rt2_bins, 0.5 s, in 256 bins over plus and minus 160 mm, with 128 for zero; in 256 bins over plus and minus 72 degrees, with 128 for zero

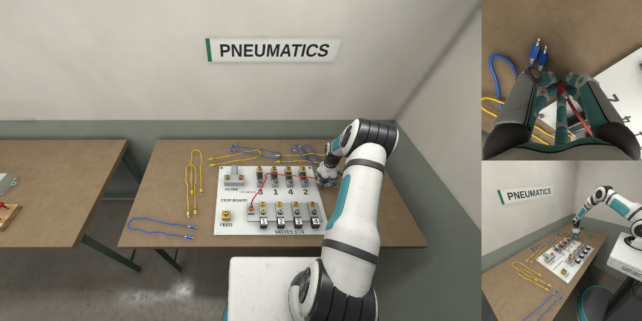R 619 -260 34, -1 -12 -99, 8 99 -12, 15, tips 0 -19 146, 12 -3 147, 8 10 145, -8 11 145, -12 -3 146. Base. Camera 20 185 933, 64 0 -77, 0 -100 0

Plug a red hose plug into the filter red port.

0 128 128 134 128 128 128 236 128 144 117 109 134 109 116 112 111 140 113 111 147 134 110 128 128 128
